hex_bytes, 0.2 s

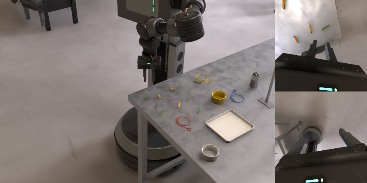R -530 784 1635, 0 100 0, -78 0 62, 110. L 47 989 1396, 0 100 1, -100 0 6, 28. Base. Camera 1087, -1 61 79, 100 1 0

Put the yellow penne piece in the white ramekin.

8008008008008008000008896D49237FC7F6668BF7800800800
